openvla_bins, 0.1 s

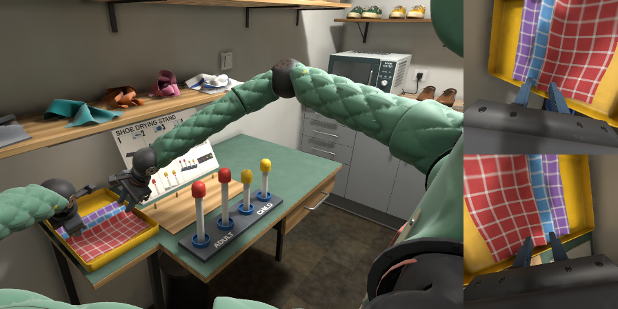R -365 171 1013, -50 72 48, -66 -68 32, 34. L -476 222 897, -21 58 79, 66 68 -32, 34. Base. Camera 645, 0 -91 -42

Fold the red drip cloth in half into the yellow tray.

136 128 120 129 128 129 78 136 128 120 129 128 128 78 128 128 128
